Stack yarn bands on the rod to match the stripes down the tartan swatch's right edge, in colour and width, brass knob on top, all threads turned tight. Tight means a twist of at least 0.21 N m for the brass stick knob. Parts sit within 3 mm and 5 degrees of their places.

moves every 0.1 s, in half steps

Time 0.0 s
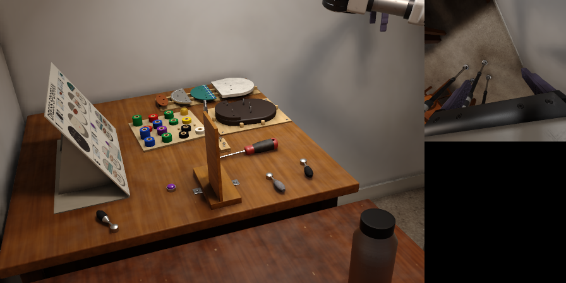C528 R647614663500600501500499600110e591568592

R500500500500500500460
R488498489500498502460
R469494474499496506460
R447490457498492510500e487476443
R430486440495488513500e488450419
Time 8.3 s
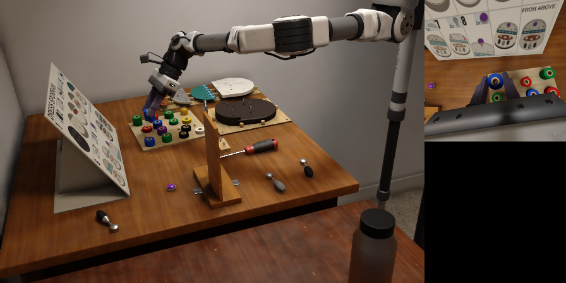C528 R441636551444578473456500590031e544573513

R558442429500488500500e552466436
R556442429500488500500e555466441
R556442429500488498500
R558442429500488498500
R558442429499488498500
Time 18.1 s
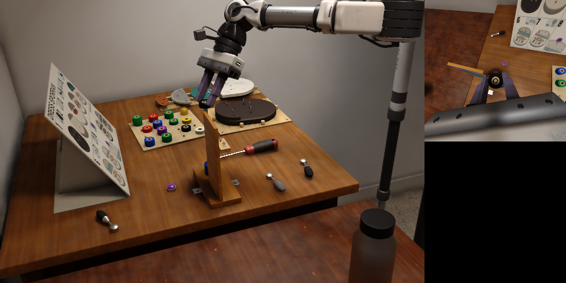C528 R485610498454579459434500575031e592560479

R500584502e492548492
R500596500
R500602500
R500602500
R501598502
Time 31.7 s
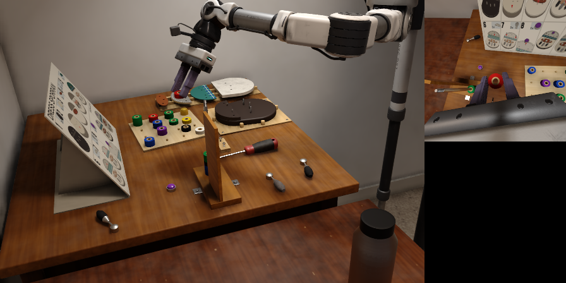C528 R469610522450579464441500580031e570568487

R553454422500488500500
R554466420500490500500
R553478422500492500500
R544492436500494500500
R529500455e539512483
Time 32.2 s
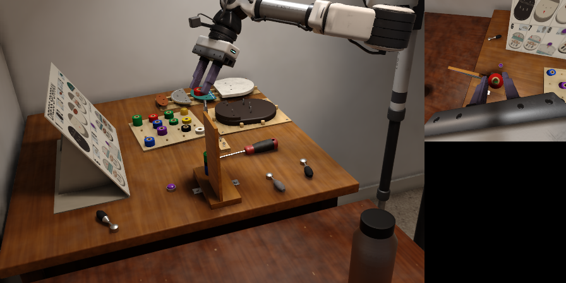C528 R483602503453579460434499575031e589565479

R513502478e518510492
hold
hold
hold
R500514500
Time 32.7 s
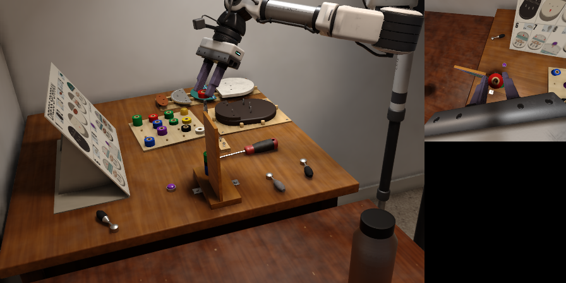C528 R485602499454579460434500575031e591566478

R500528500
R500540500
R500550500
R500566500
R502582500
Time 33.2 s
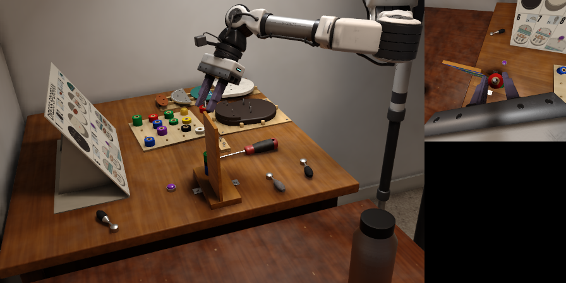C528 R485614498454579459434500575031e591571477

R500590500e499546496
R500590500e497550497
R500584500
R502572500500500500510
R501556502500500500509
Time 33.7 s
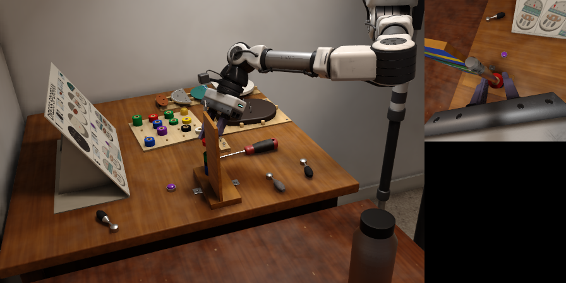C528 R485637498454579460434500575031e591583476

R500536500
R500518500
R500504500
hold
hold
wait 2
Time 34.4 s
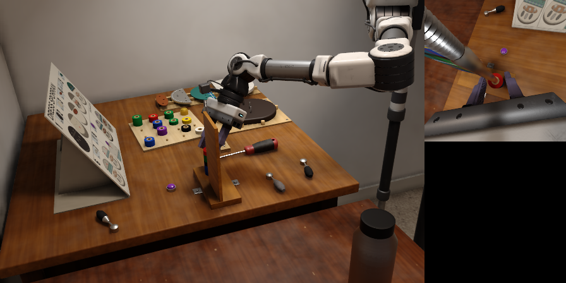C528 R485642498454579459434500575040e590585476

R519500515
R535500535e509508498
R530502563
R515504584
R490508592
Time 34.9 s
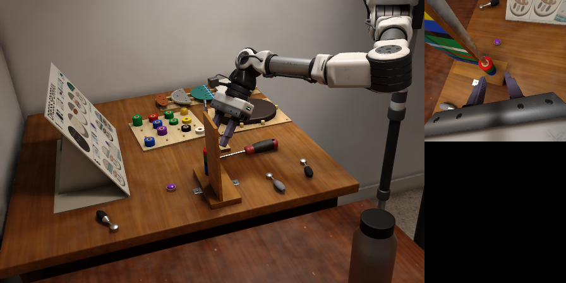C528 R491643511453579460434500575040e588586477

R466508593500504500500e419514538
R454508592500506500500e415516546
R454508590500508500500e418508550
R454506592500508500500e424508552
R454508592500508500500e427510557
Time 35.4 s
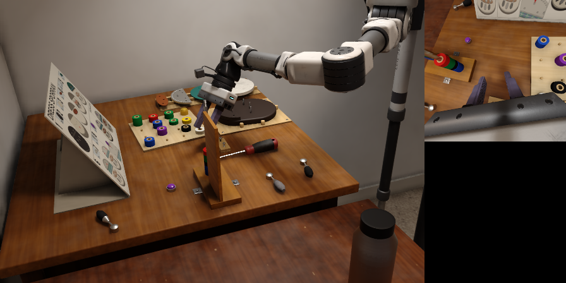C528 R481645534452579462438500578040e566589489

R454508592500508500500e430512562
R454508592500510500500
R456508592500510500500
R454506592500510500500
R454508592500510500500
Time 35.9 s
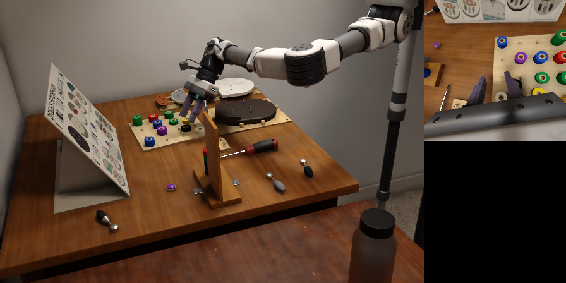C528 R467647562449579466445501583040e548591507

R454508592500510500500e454510571
R456508592501508502500e457512576
R454508590501508502500e461508579
R454508590500508500500e463508586
R457508586500506500500
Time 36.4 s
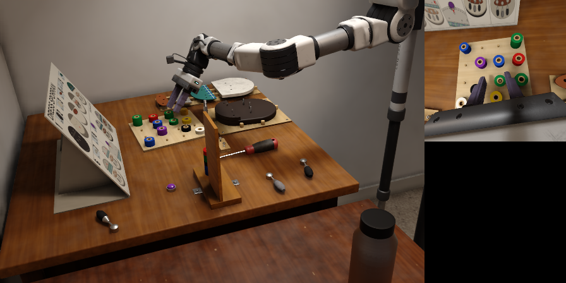C528 R454649586447579470451500587040e536593529

R468506566500504500500
R477502544
R489500522
hold
hold
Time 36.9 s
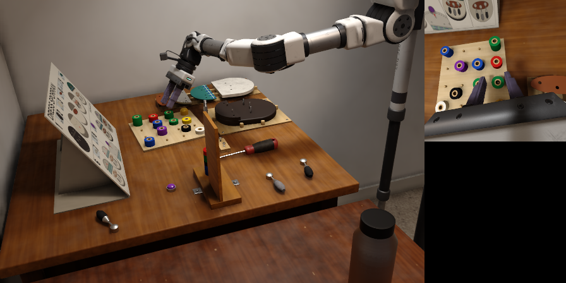C528 R449650597446579471453500588040e532593541

hold
R500500500
R500510500
R500528502500502502500
R500540502500502502496
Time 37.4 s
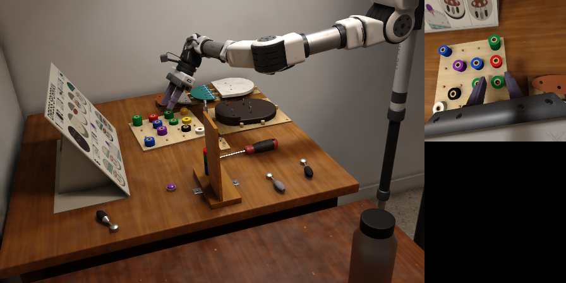C528 R449652597446579471453500588040e532595541

R500540500
R500528500
R500512500
R500502500502500500496
hold
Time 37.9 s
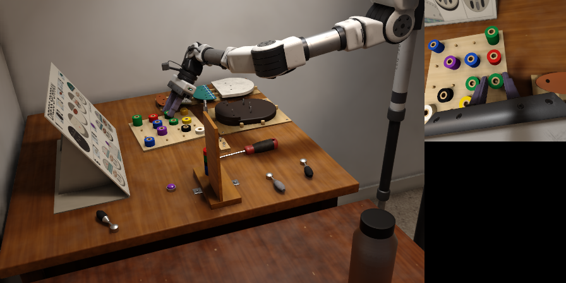C528 R449659597445579472454500589032e533598541

R500500500500500500496
hold
R500500500500500500496
hold
hold
R500476500
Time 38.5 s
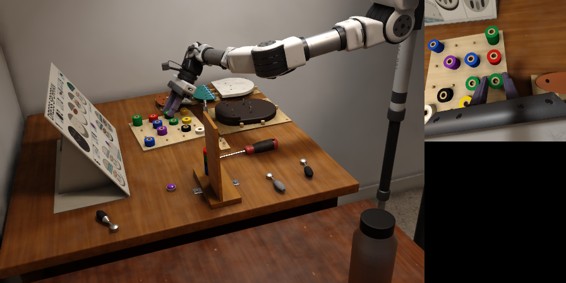C528 R449659597445579472454499589031e533598541

R501450496
R507430477e503472472
R517424455
R524432432500496500500
R530448417498494500500
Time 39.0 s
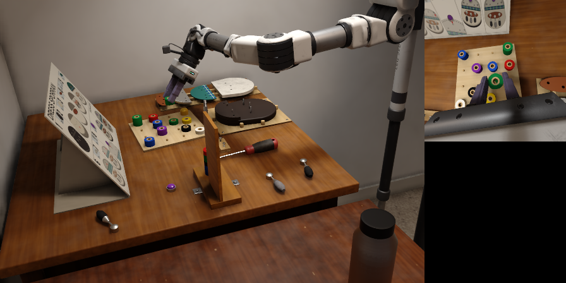C528 R453641586445578471452499588031e535590530

R531454411499494498500
R534454409500494498500
R534456409500492500500e540480427
R532456409500492500500e541486432
R531456411500492498500
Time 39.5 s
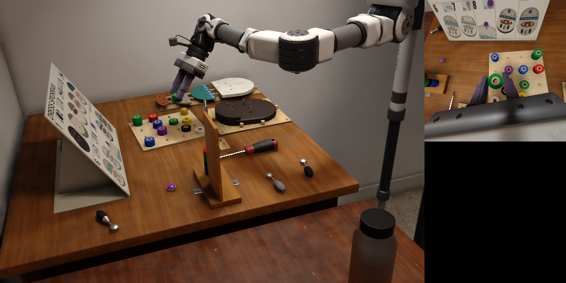C528 R462628561448579468447499585031e546583509

R531456411500492500500
R533454411498492500500
R534454409498492500500
R531456411500492498500e555480449
R531456411500492498500e559486450
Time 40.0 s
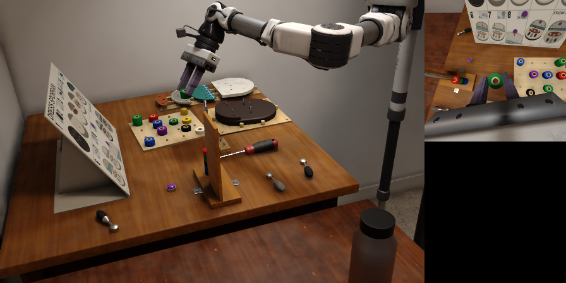C528 R471616537450579464441500581031e561576493

R531454411500492500500e560484455
R531454411500492500500e559482460
R531454411500494500500e563484461
R533456411500494500500e561482467
R534462409498494500500e563490468
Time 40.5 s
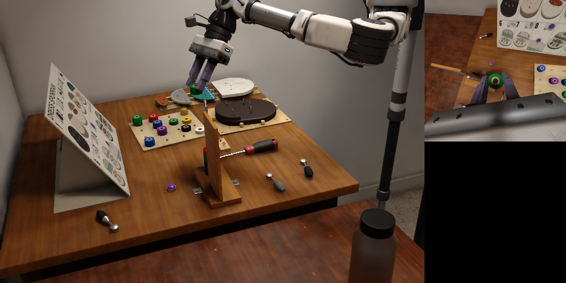C528 R480603512453579461436500577031e578572482

R531472413498494500500e558496473
R525486430500496500500e550496479
R517498453e536500486
R508500475e516506493
Re502504499
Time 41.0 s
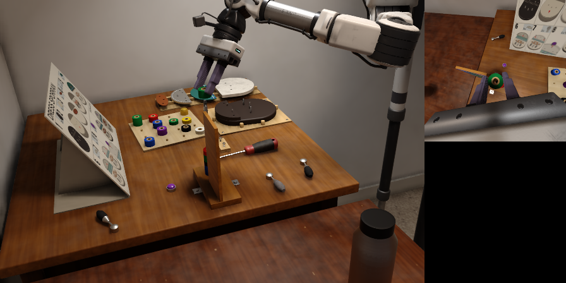C528 R486601498454579460434500575031e589572477

hold
hold
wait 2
R500512500500498500500
R500526500
R500538500
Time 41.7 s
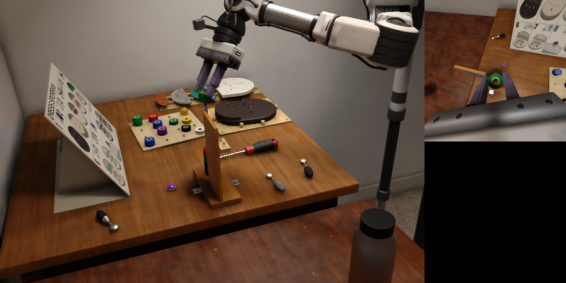C528 R485603499454579459434500575031e589573477

R500546500
R500560500
R500574500
R500584500
R500584500
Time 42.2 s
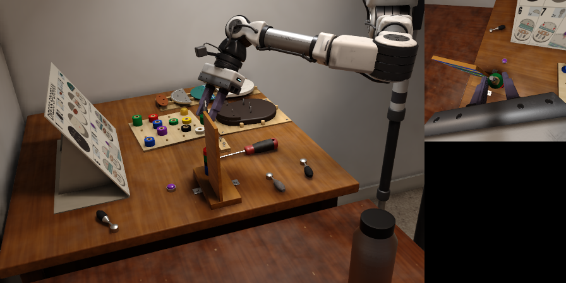C528 R485621498454579459434500575031e590581476

R500578500e507548497
R502568500502500500510
R502550500500500500509
R500530500
R500514502
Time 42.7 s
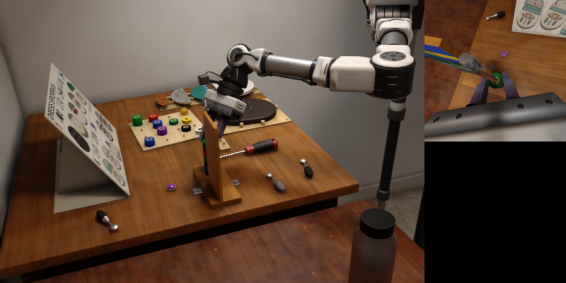C528 R486637498454579459434500575031e591590476

hold
R500500500
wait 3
R521500517
R538502540
R535506568e491512504
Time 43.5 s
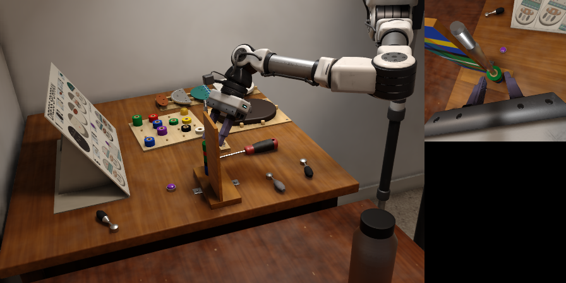C528 R488638501454579459434500575040e592590476

R520512591500502500500
R496518602500508500500
R478522604500514500500
R471524604500518500500e430518537
R469522604500520500500e433520540
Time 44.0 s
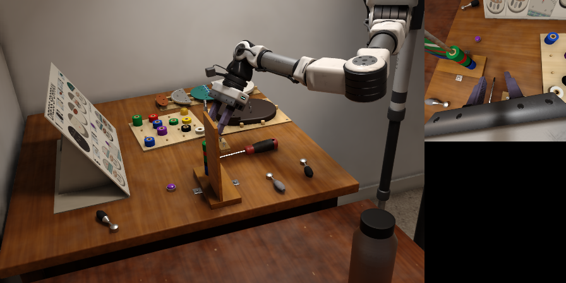C528 R488643530450579463441500581040e577594483

R467522603502522500500e436516543
R467522603502522500500e438512545
R469522604500520500500e437514551
R470520600500518500500e440514554
R477516579500514500500
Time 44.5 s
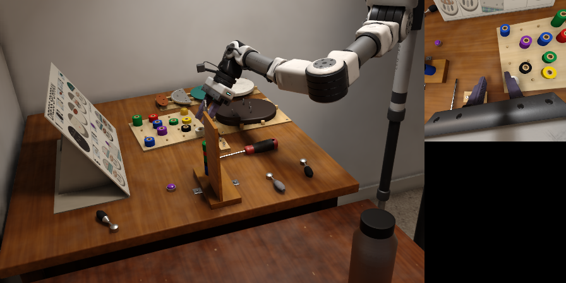C528 R479649558444579474457500590040e559598496

R486512552
R492506525502502500500
hold
R500498500
R500498500
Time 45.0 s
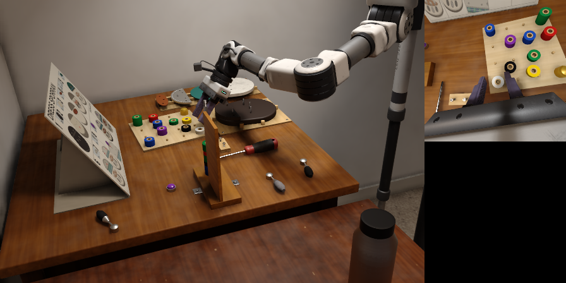C528 R477650565443579476460499592040e555599500

R500504500
R498522500
R498540500500502500496
R500546502
R500542500
